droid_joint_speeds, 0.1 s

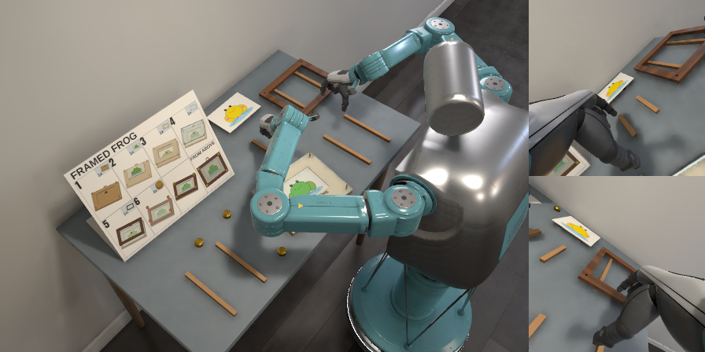R joints 100 40 -83 123 52 -92 91, 529 -126 81, 2 8 -100, 99 -16 1, 56, tips 15 -1 125, 15 95 126, 7 44 74. L joints 100 44 -83 113 58 -73 65, 570 136 81, -1 -8 -100, -99 15 -1, 54, tips 15 0 125, 15 -94 126, 6 -44 74. Torso joints 187. Base. Camera -54 916 1234, 39 -46 -80, -77 -64 -1

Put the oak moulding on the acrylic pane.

[-0.06, 0.35, 0.02, -0.58, 0.11, 0.67, -0.87, 0.46, 0.000, -0.068, -0.012, 0.000, 0.064, -0.011, -0.005, 0.000, 0.021, 0.13, -0.71, -0.21, -0.76, -0.05, 0.04, 0.19, 0.47, 0.010, -0.046, 0.000, 0.000, 0.034, 0.010, 0.000, 0.000, -0.011, 0.007, 0.000, 0.000, 0.00]
